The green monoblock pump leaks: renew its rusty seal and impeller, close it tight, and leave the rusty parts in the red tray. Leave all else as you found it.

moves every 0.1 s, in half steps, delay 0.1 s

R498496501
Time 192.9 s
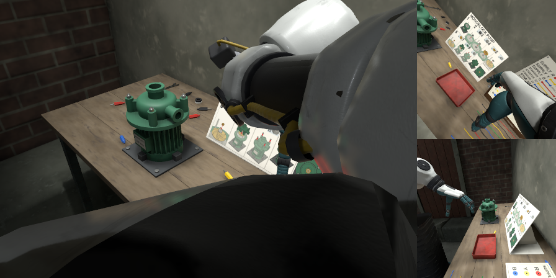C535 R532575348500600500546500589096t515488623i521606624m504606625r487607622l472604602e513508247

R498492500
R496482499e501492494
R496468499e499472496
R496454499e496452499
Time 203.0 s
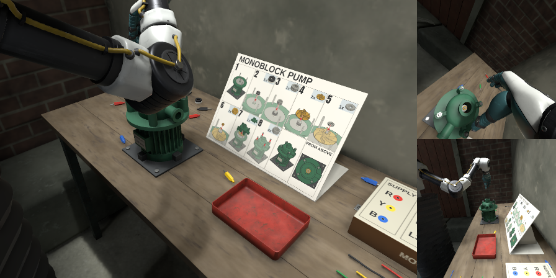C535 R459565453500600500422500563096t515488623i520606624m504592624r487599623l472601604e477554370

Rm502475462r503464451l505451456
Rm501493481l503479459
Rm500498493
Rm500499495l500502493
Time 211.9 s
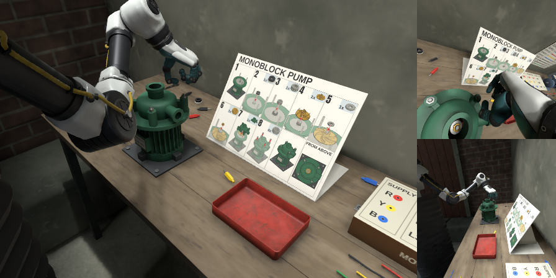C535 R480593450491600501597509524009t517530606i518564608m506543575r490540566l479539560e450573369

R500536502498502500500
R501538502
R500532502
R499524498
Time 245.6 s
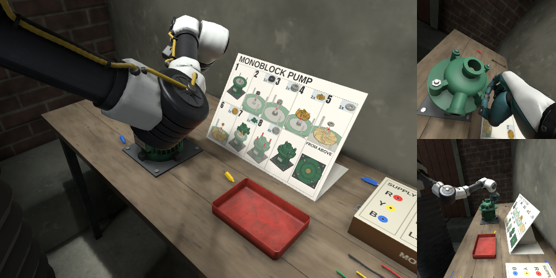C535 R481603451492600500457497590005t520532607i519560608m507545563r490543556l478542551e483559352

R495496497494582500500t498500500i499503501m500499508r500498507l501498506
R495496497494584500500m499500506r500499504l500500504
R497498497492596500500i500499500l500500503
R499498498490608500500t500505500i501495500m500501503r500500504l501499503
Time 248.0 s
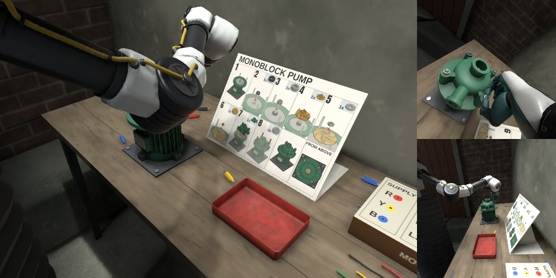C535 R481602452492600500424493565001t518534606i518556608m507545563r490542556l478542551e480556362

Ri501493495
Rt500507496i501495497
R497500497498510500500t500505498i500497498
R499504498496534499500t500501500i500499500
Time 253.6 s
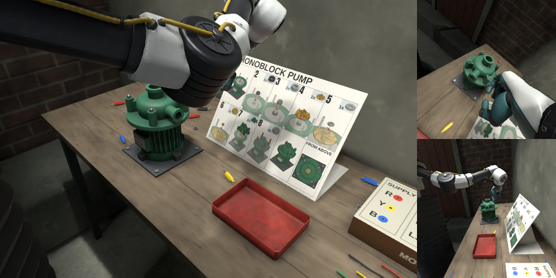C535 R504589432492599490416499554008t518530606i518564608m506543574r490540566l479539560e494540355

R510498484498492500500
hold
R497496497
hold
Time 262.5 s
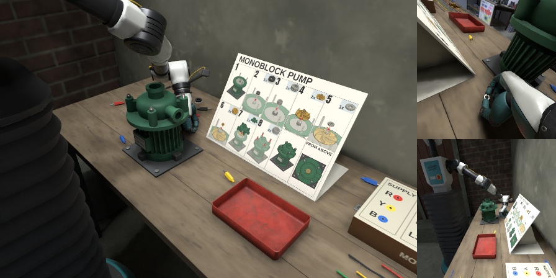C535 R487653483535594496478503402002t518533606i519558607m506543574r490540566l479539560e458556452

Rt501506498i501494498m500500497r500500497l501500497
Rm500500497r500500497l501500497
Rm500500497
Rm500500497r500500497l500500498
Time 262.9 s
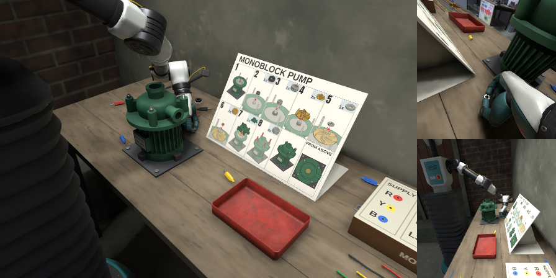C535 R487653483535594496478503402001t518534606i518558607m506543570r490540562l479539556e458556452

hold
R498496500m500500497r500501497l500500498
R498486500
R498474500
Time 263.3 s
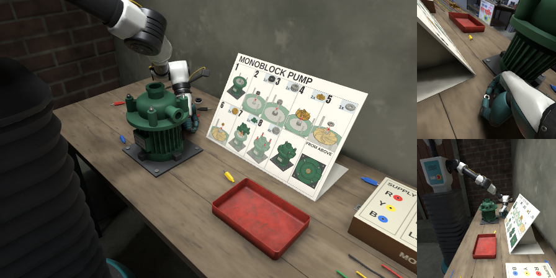C535 R487653483535594496478504402001t518534606i518558607m506543566r491540559l479539553e458556452

R498456500t500505498i501495498m500501498r499501499l500501499
R491444504500504500500t500502499i501497498
R472444522500516502500m500501500r499502500l500501500
R452452544500528502500t500503499
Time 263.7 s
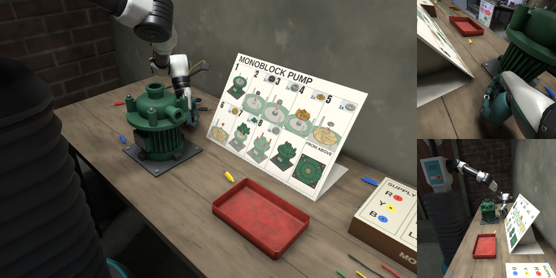C535 R487645484535594496478504403002t518534606i519558608m506544564r490541557l479540552e464546453

R438454559500536502500t500502499
R433454562500536502500i500498499m500500501r500500501
R434452560500534502500m500500502l500500501
R437452556500530502500r500499501
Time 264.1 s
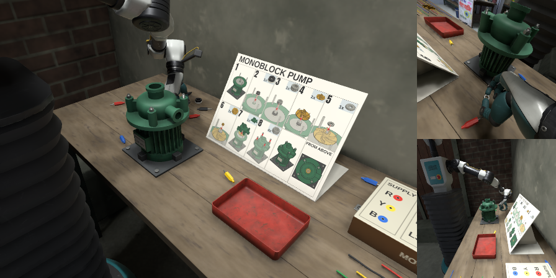C535 R475636495532594488456503410002t518534606i519558608m506545564r490543558l479541552e461543461

R437450554500528502500
R436448552501526502500r500500501
R436446552501526502500t500503499i501497499r500500501l501500501
R436444552501524502500
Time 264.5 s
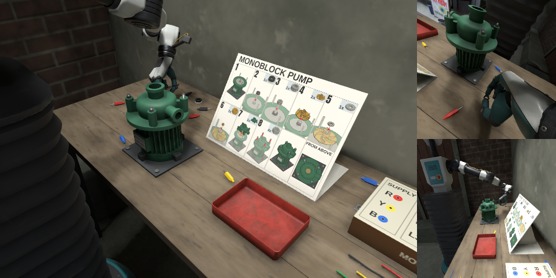C535 R461627507527595482438502422002t518534606i519558608m506544566r490542559l478540553e455544468

R434446550501524502500
R435446548501524502500
R433446547501524502500
R431446545501526502500
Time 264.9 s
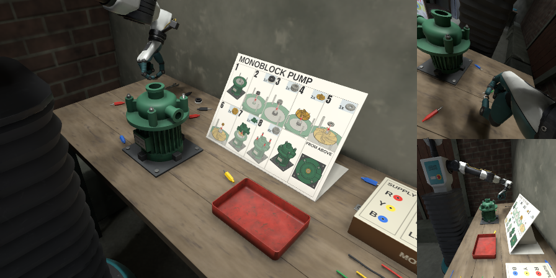C535 R448616518522595478425502434002t518534606i519558608m506545566r490542560l479540554e449542473

R431446545501526502500
R431448545501526502500
R429450544501528502500
R429452544502530500500
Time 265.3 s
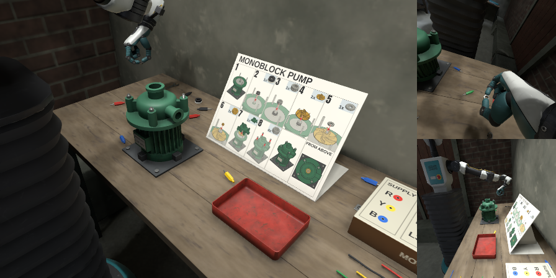C535 R433605529515596475414501450002t518534606i519558608m506545566r490542560l479540554e443542479

R430454542502530500500
R428454542502532500500
R428456542502534500500
R430458540502534500500
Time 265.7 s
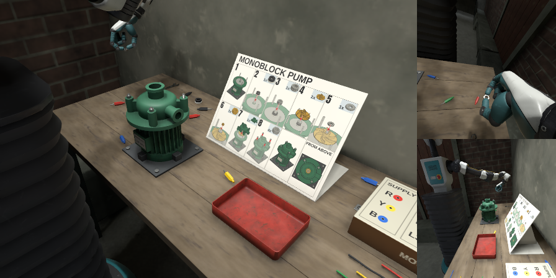C535 R418596539509596473404501471002t518534606i519558608m506545566r490542560l479540554e436541483

R442466533502528500500
R455476522502522500500
R475486510
hold
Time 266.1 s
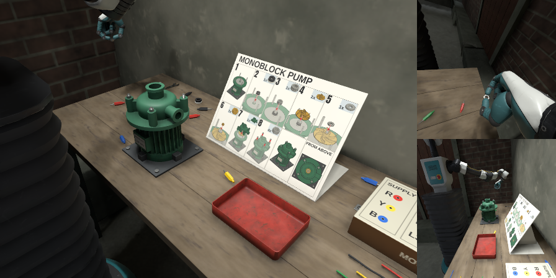C535 R405589546503596472400501491002t518534606i519558608m506545566r490542560l479540554e431541486

hold
R501496494
hold
hold
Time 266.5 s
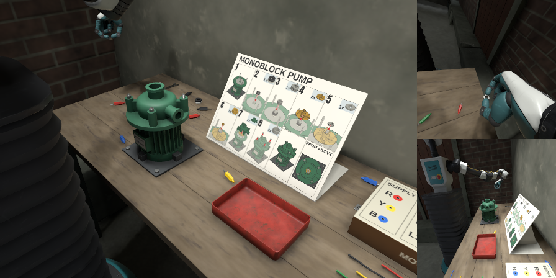C535 R404589547503596473400501492002t518534606i519558608m506545566r490542560l479540554e431541486

hold
R498496493
hold
hold
hold
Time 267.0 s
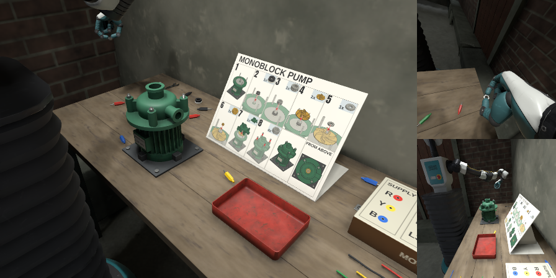C535 R404589547503596473400501492002t518534606i519558608m506545566r490542560l479540554e431541486

B498501497
B492502489
B484504476
B476507464
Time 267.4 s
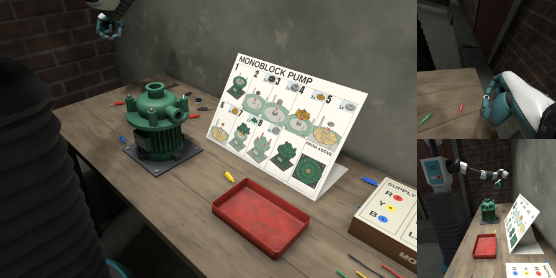C535 R406589546503596472400501494002t518534606i519558608m506545566r490542560l479540554e433541484

B467510452
B460513442
B455515434
B452516427
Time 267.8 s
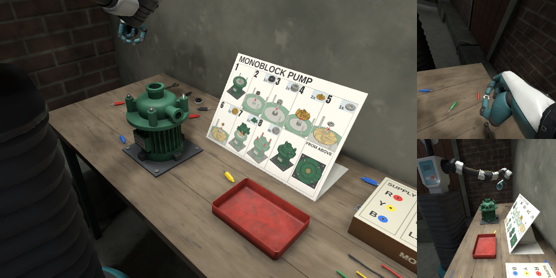C535 R434589527499596472400501507002t518534606i519558608m506545566r490542560l479540554e453541462

B450517423
B448518422
B448518422
B450517425
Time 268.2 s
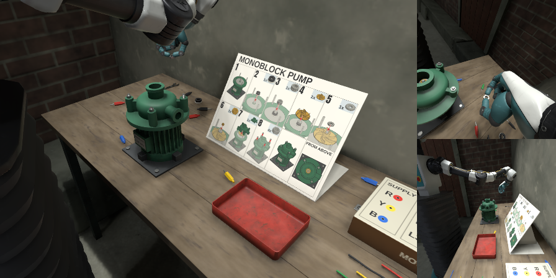C535 R473589489493596473404501529002t518534606i519558608m506545566r490542560l479540554e476541422

B454516430
B458514437
B464511447
B472508458
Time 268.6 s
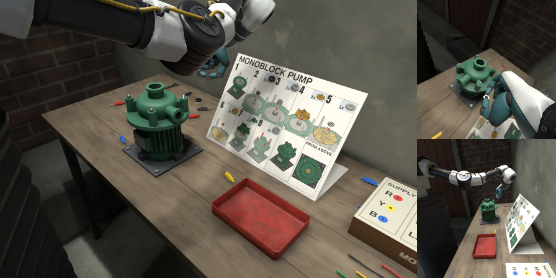C535 R501589445487596476412500548002t518534606i519558608m506545566r490542560l479540554e490541379

B480506470
B488504482
hold
hold
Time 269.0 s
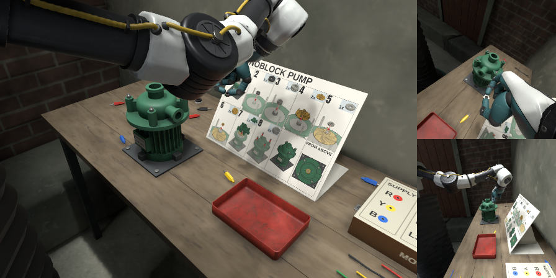C535 R511589423485596477417500556002t518534606i519558608m506545566r490542560l479540554e493541360

hold
hold
hold
hold
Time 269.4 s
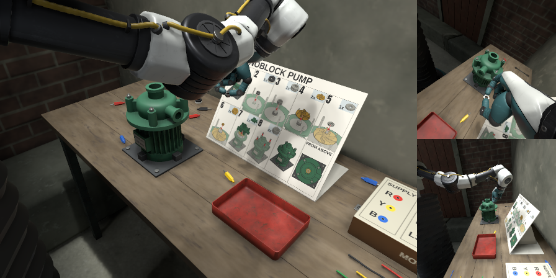C535 R511589424485596477417501556002t518534606i519558608m506545566r490542560l479540554e494541359

hold
hold
hold
R490520500500514500500
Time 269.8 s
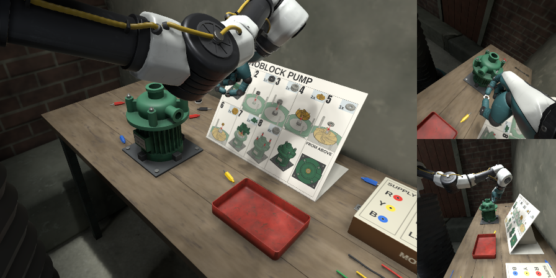C535 R511589424485596477417501556002t518534606i519558608m506545566r490542560l479540554e494541359

R481548501500532500500
R475578500500548502500
R468594502499560504500t501504499i500496498r500500499l500500499
R467604502499566504500i500495497m500500499r500500498
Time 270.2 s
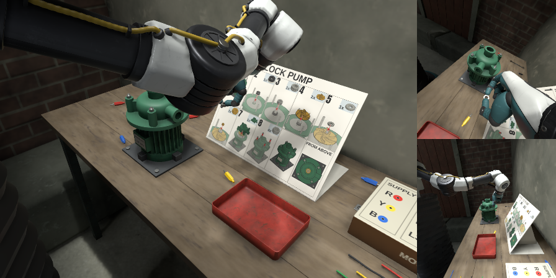C535 R508599425480596480430501572002t518534606i519558608m506545566r490542560l479540554e496544351

R465608502499566504500t501505498m500500498r500501498l500501498
R465610502500564506500t501506497i501495497r500501498
R465610500500564506500t501507497i501494497m500500498r500501498
R466612498499566504500l500501499
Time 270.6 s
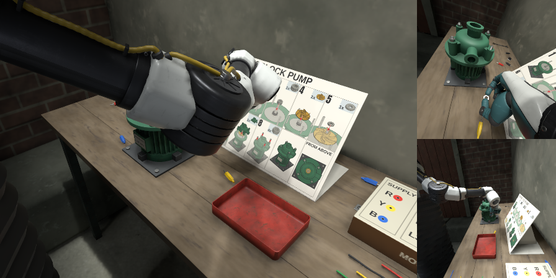C535 R501622426470595490470501595002t518534607i518557607m507545564r490543557l478541552e496551338

R469606499502562500500
R476594498502546499500t500507496
R484572498502526499500
R492552500
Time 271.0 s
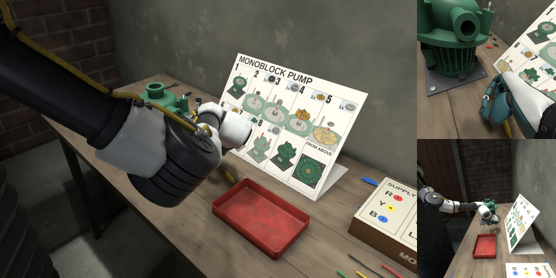C535 R495644426466594503511501599002t519534607i518557607m507545563r490543556l478542551e485566331

R496534499
R498516501t500505497i501496498
Rt499503499i500498499m500500501l501499501
Rt499504499i500497499r500499501
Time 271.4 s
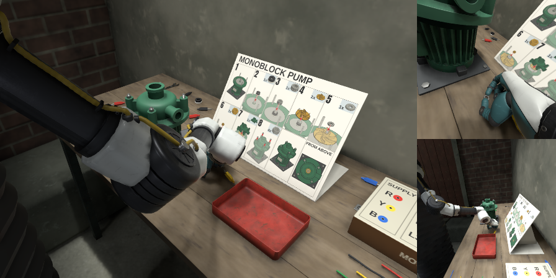C535 R494652426466594506516500599002t519533607i519557607m507545563r490543556l478542551e480570333

Rt500505498
R498498501i501496498
Rm500500499r500501499l500500499
hold
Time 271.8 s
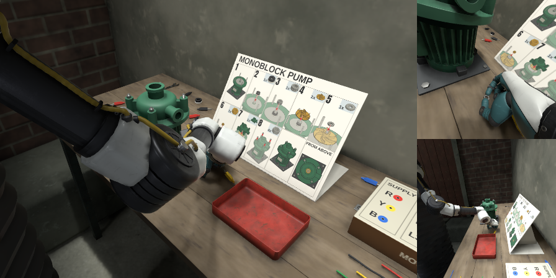C535 R494652426467594506516500599002t519534607i519557607m507545564r490542557l478541552e480571333

Rl500501499
hold
R498496500
hold
hold
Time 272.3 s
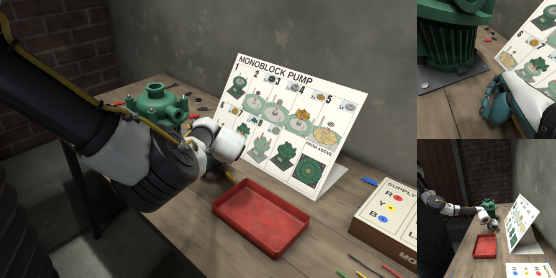C535 R494652426466594506515500599002t519534606i519557607m507545563r490543556l478542551e480571334

hold
Rt499504499i500497499
Rt500501500i500499500
Rt500499500i500501500
Rt500496500i500503500
Rt500494501i499506500
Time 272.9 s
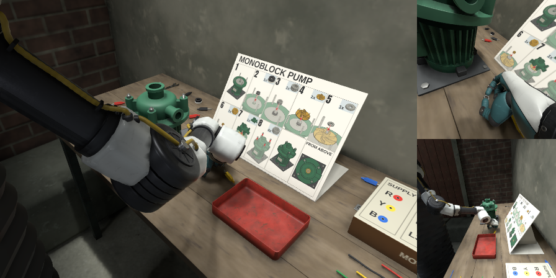C535 R494652426466594505515500599002t519534607i519558608m507545563r490543556l478542551e480570334

Rt499496500i499506500m500499505r500498503l500498504
Rm500500506r500499503l500499503
Rm500500506r500498506l501498505
R496492499t500501500m500500506r500499505l501500503
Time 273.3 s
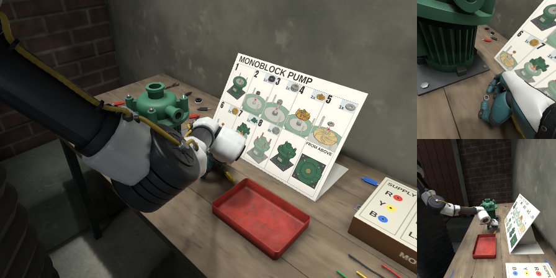C535 R494652426466594505515500599010t518529607i518564607m507544567r490542559l478540554e480570334

R499476498t500501500r500500504l500500503
R500452498m500500503r500500502l500500502
R501422502m500500502r500500502
R502398509499498498500l500500501
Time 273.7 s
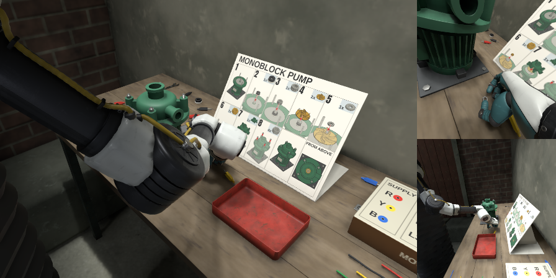C535 R495648426467594506516500599010t518529607i518565607m507544573r490541564l478540557e482568331

R495388513499500496500r500500502l500500501
R486386515500506494500
R473388518500512492500
R459390523499516489500l501499501
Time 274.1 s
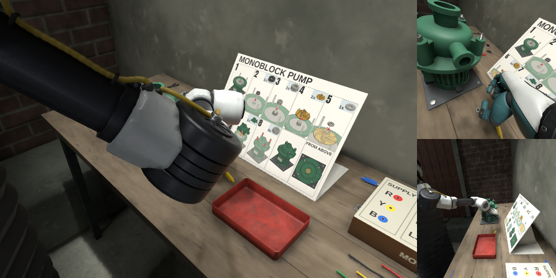C535 R494625429470595506517500599009t518530607i518565607m507544574r490541566l478540559e494556325

R446396526497520487500
R437404528498526485500
R434418527498528485500
R433428529498528485500
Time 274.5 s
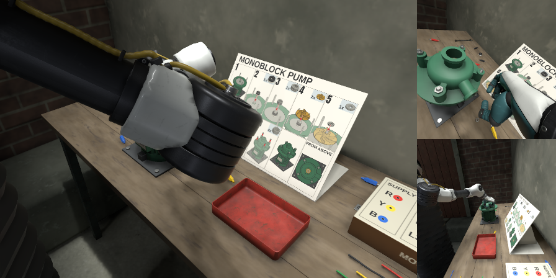C535 R485604434481598508531498595009t518530607i518565607m507544574r490541566l479539560e497551326

R431440528496528484500
R429456528495526486500
R430466526493524488500
R427474527493524488500
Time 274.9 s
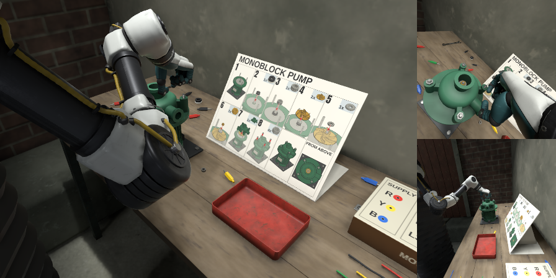C535 R472591439493599509550495587009t518530607i518565607m507544574r490541566l479539560e472575339

R422486530491526487500
R414496532491526487500
R409516535491522487500
R408540537491520487500
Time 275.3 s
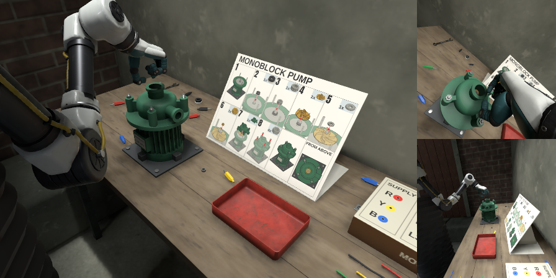C535 R457588445502600505565495576009t518530607i518565607m507544574r490541566l479539560e435583357

R426554531494514490500
R452558519
R480552507
R494538500
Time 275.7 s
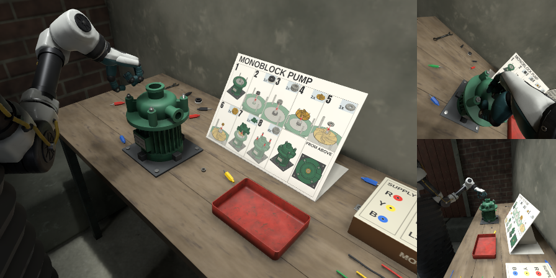C535 R442598451509600500572494569009t518530607i518565607m507544574r490541566l479539560e415581360

R499520498
hold
hold
hold
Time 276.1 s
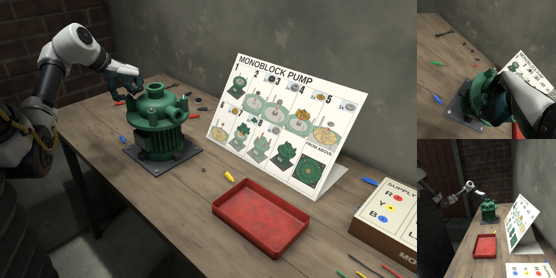C535 R441604452509600500572494569009t518530607i518565607m507544574r490541566l479539560e415582359

hold
hold
R500498498
R500498500
hold
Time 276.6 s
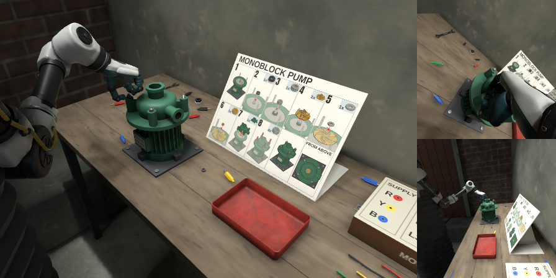C535 R441604452509600500572494569009t518530607i518565607m507544574r490541566l479539560e415582359

hold
R499496498t500503500i500497500
Rt500505500i501495500
R499496498500496500500
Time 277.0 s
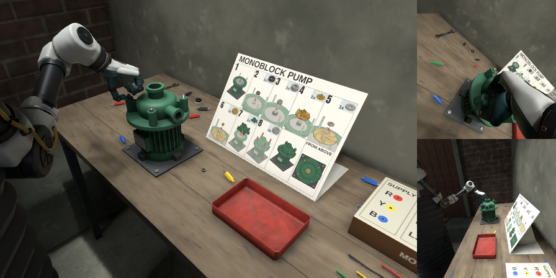C535 R441604452509600500572494569007t518531607i518563608m507544574r490541566l479539560e415582359

R499496498498488500500t499500500i501495500
R500496498498468501500t500498499i499500500
R500498500496446501500t500501498i500498499m500500499r500500499l500500499
R500498500494420500500t501504498i501496498m500500497r500500497l500500497
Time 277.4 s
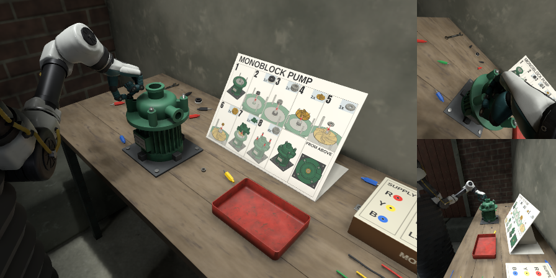C535 R441604452508600500560495580005t517532606i518559608m507544574r490541566l479539560e417583358

R498496500492400500500t501505498l501500497
R498496500492390500500t500505498i500496498m500500497r500500497
R498496501489390501500t500506498i501495498m500500497r500500497l501501497
R496496501489390501500t500507497i501494497m500500497
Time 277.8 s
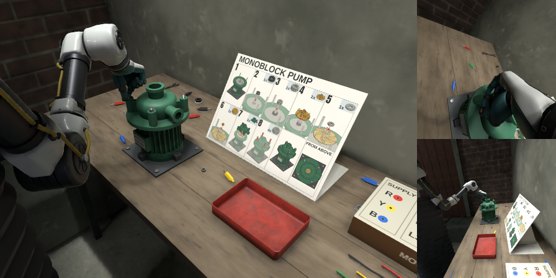C535 R441604452509600500492501600002t518534605i518558607m507544571r490541563l479539556e432584355

R496496501489388501500i501493496m500500497r500500497l500500498
R496498499489388501500t500507496m500500497r500500497l500500498
R496498499489384503500t500509496i502491496m500500497l500500498
R496496499491396504500m500500497r500501497l500501498
